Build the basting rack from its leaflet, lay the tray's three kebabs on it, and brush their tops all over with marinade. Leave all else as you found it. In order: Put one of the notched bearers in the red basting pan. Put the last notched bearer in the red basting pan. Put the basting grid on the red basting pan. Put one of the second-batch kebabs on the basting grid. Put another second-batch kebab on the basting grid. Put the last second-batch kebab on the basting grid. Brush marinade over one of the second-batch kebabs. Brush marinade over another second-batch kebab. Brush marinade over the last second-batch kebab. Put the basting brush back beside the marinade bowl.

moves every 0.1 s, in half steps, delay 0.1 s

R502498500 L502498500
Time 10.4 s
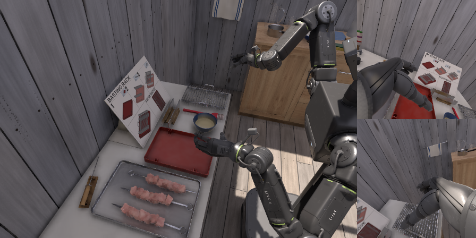C543 R574641504417552520524501597081t513490603i518589604m503590605r489590602l476588586e661585506 L534653392480538590598510518080t513510603i518411604m503411605r489410602l476412586e601690312

R502496500 L502496500
R502488500e498488500 L502486500e500488502
R502476500e498476500 L502474500e500476500
R504460501e498460500 L502460500e500462500
R504446499e500450500 L502448498e498450500
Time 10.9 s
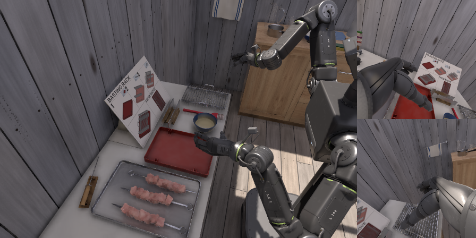C543 R574639504417552520524501597081t513490603i518589604m503590605r489590602l476588586e661582506 L534651392480538590598510518080t513510603i518411604m503411605r489410602l476412586e601687312

R504434499e504444499 L504434499e494442501
R502432500e504444499 L504432501e494440501
R502436500e502444500 L502436500e494442501
R502444500e498446500 L502444500e500444502
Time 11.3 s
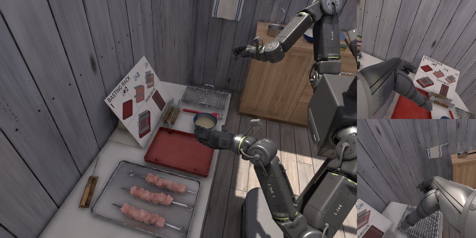C543 R574629504417552520524501597081t513490603i518589604m503590605r489590602l476588586e662573506 L534641392480538590598510518080t513510603i518411604m503411605r489410602l476412586e600678312

R502446500e496444499 L502444500e500446500
R502444500e498444500 L502444500e500444502
R502442500e498444500 L502440500e498444502
R504442501e498444500 L502444500e500444502
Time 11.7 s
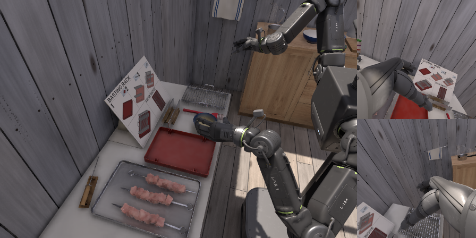C543 R574621504417552520524501597081t513490603i518589604m503590605r489590602l476588586e662567506 L534633392480538590598510518080t513510603i518411604m503411605r489410602l476412586e600671312

R504442501e498444500 L504442501e500444500
R504444501e498444500 L504444501e500444500
R502444500e496444499 L504442501e500444500
R502444500e496444499 L502444500e500446500
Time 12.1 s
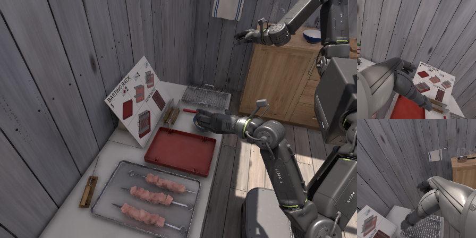C543 R574611504417552520524501597081t513490603i518589604m503590605r489590602l476588586e662556506 L534623392480538590598510518080t513510603i518411604m503411605r489410602l476412586e600660312

R502444500e496444499 L502444500e500446502
R502442498e498444500 L502442498e500444502
R502444498e498444500 L502442498e500444500
R504444501e498446500 L502444500e500446500
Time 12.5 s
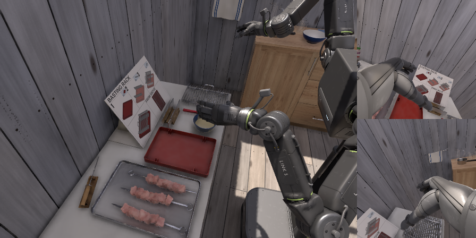C543 R574602504417552520524501597081t513490603i518589604m503590605r489590602l476588586e662547506 L534614392480538590598510518080t513510603i518411604m503411605r489410602l476412586e600651312

R504450501e494446501 L502450500e504448501
R504460501e490450503 L504460501e508456499
R502474500e490464501 L504474501e506470499
hold
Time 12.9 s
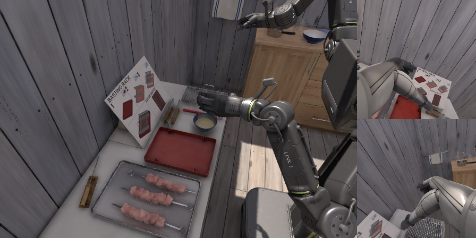C543 R574595504417552520524501597081t513490603i518589604m503590605r489590602l476588586e661540506 L534607392480538590598510518080t513510603i518411604m503411605r489410602l476412586e600645312

hold
hold
hold
hold
hold
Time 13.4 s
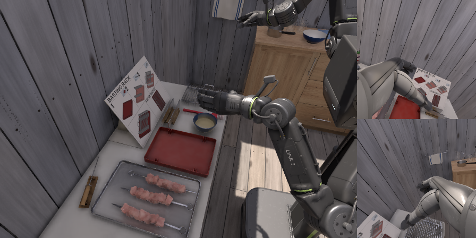C543 R574594504417552520524501597081t513490603i518589604m503590605r489590602l476588586e661538506 L534606392480538590598510518080t513510603i518411604m503411605r489410602l476412586e601643312

Ri501500500r500491501l500498501
Rm501500500r500464495l502480506
Ri502500500m502500500r502447472l505455497
Rr502458456l506449473
Rr502482464l503470461
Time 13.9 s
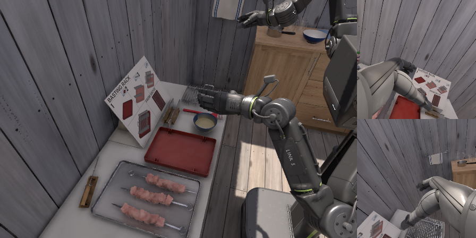C543 R574593504417552520524501597081t513490603i520589604m505590605r491536575l481541582e661538506 L534606392480538590598510518080t513510603i518411604m503411605r489410602l476412586e601643312

Rl501491472
Rl500500487
Rr500500496l501500495
R504502501498500500500
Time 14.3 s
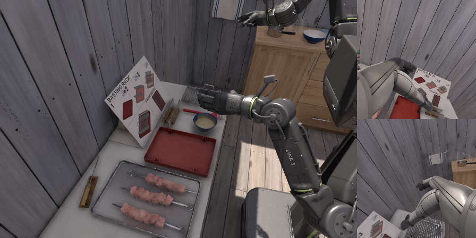C543 R574593504417552520524501597081t513489603i520589604m505590605r491533558l482532551e661538506 L534606392480538590598510518080t513510603i518411604m503411605r489410602l476412586e601643312

R508510503494502497500
R511526506485504492500
R519544509472506486500e508512517
R525566510456506480500e513516524
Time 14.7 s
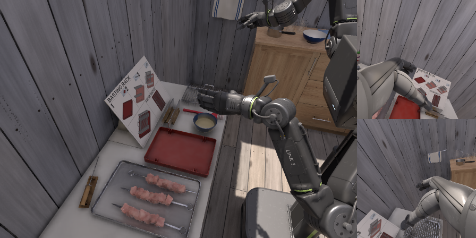C543 R575596504418555518525505597081t513489603i520589604m505590605r492533556l482533550e661538507 L534606392480538590598510518080t513510603i518411604m503411605r489410602l476412586e601643312

R534584505443508474500e520522531
R539596494427510473500e523532540
R542602478411510473500e526540546
R537598457396512479500e529550553
